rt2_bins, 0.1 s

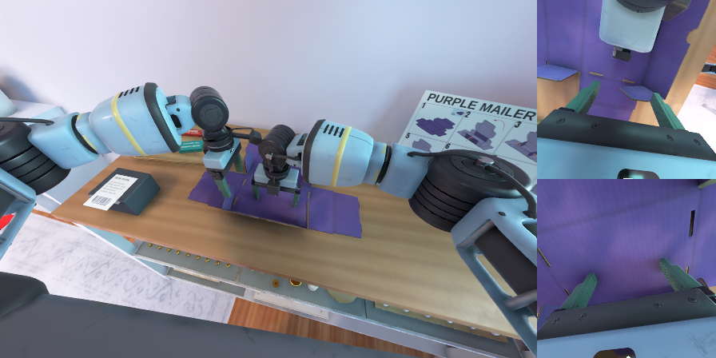R 531 32 15, 0 0 -100, -11 -99 0, 109. L 526 154 91, -3 -10 -99, -99 10 2, 89. Base. Head 8 48. Camera 202 10 472, 66 9 -74, 13 -99 0

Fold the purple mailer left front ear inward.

0 128 128 128 128 128 128 0 135 128 126 128 128 128 50 128 128 128 128 128
